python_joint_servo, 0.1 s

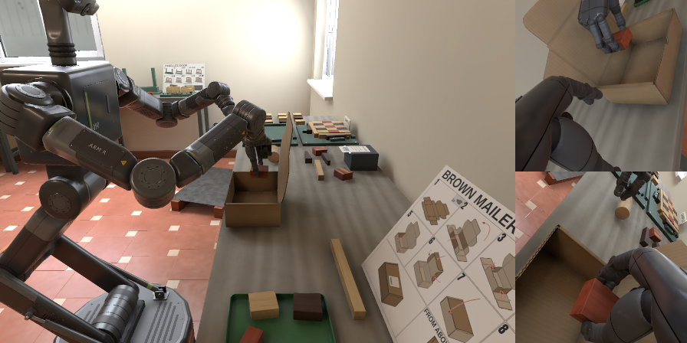R joints 61 12 -46 78 67 -80 -42, 537 21 910, 13 -1 -99, 6 100 0, 43, tips 15 16 124, 24 74 125, 6 74 125, -10 42 56, -22 42 51. L joints 28 53 -14 111 82 -69 -23, 461 250 934, 13 -16 -98, -61 77 -21, 96, tips 15 12 123, 24 -105 125, 6 -106 125, -10 -40 66, -22 -39 60. Torso joints 278. Base. Camera 556 -932 1304, -2 92 -39, 100 1 -2
right.servo_j([1.073, 0.202, -0.809, 1.362, 1.177, -1.403, -0.728])
right.gripper.move(0.043)
right.move_thumb(0.015, 0.016, 0.124)
right.move_index(0.024, 0.074, 0.125)
right.move_middle(0.006, 0.074, 0.125)
right.move_ring(-0.010, 0.042, 0.056)
right.move_little(-0.022, 0.042, 0.051)
left.servo_j([0.493, 0.932, -0.239, 1.941, 1.427, -1.210, -0.406])
left.gripper.move(0.096)
left.move_thumb(0.015, 0.012, 0.123)
left.move_index(0.024, -0.105, 0.125)
left.move_middle(0.006, -0.106, 0.125)
left.move_ring(-0.010, -0.040, 0.066)
left.move_little(-0.022, -0.039, 0.060)
torso.move(0.278)
base.move(0.000, 0.000, 0.000)

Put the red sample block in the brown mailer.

right.servo_j([1.040, 0.143, -0.837, 1.233, 1.157, -1.318, -0.833])
right.gripper.move(0.029)
right.move_thumb(0.017, 0.043, 0.118)
right.move_index(0.023, 0.061, 0.122)
right.move_middle(0.005, 0.061, 0.121)
right.move_ring(-0.010, 0.041, 0.057)
right.move_little(-0.021, 0.042, 0.051)
left.servo_j([0.495, 0.931, -0.241, 1.943, 1.425, -1.210, -0.404])
left.move_index(0.024, -0.106, 0.124)
left.move_ring(-0.010, -0.040, 0.067)
left.move_little(-0.021, -0.039, 0.060)
